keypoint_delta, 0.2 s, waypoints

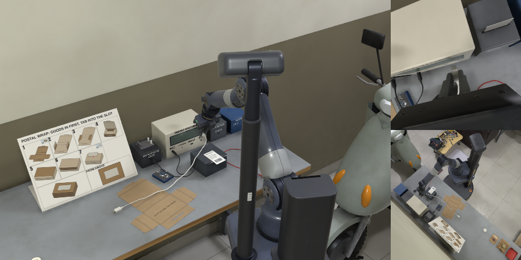R 12 1132 1773, -22 92 32, 83 0 55, 15. Base. Camera 1241, -1 53 85, 100 2 0

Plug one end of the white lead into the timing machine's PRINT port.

R500505503513499509488499492 B500500500
